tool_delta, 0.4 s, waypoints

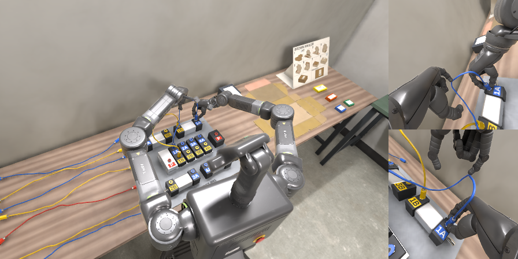R 110 968 924, -18 98 -10, -78 -8 62, 8, tips 14 34 124, 23 57 125, 6 56 125, -11 43 56, -22 42 51. L 25 861 914, 5 98 19, -23 19 -96, 44, tips 15 -7 120, 15 -87 121, 6 -44 74, -10 -40 66, -21 -39 60. Base. Camera 1863, 7 76 64, 100 -10 0

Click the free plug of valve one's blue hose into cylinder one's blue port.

R500500500500500500505t500498500i500503500m500503500r500500500l500500500 L497491419500500500499t500500500i500500500m499500500r500500500l500500500 B500500500
